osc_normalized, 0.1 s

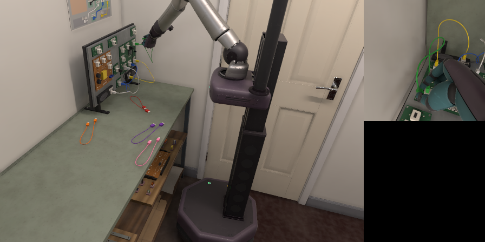R 622 -423 1175, 74 -67 -5, -8 -2 -100, 0, tips 16 36 124, 16 56 125, 7 45 63, -10 43 56, -22 42 51. Base. Camera 120 1258 1667, 11 -84 -53, -98 -17 7

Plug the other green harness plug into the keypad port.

[0.057, -0.016, 0.035, 0.018, -0.008, -0.034, 1.00, 0.000, 0.000, 0.000, 0.000, 0.000, 0.000, 0.000, 0.000, 0.000, 0.000, 0.000, 0.000, 0.000, 0.000, 0.000, 0.000, 0.000, 0.000]
